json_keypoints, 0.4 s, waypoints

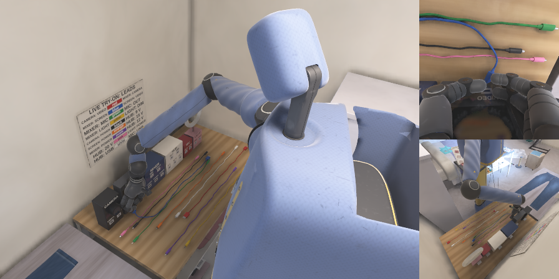R 675 -338 45, 15 8 -98, 23 96 12, 9, tips 0 -17 156, 15 12 157, -15 17 160. Base. Camera 96 514 1234, 19 -76 -61, -96 -28 4
{"arm": {"points": [656.8, -347.6, 163.2, 671.9, -351.5, 43.3, 678.6, -323.7, 46.8], "thumb": [0.0, -16.8, 155.9], "index": [15.2, 11.9, 157.3], "middle": [-15.2, 17.2, 159.7]}, "base": [0.0, 0.0, 0.000]}

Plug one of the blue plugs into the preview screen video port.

{"arm": {"points": [655.3, -347.8, 164.0, 666.2, -363.5, 42.2, 679.5, -309.3, 49.4], "thumb": [0.0, -29.6, 158.9], "index": [15.2, 27.9, 160.3], "middle": [-15.2, 31.5, 160.2]}, "base": [-0.2, -0.3, 0.000]}
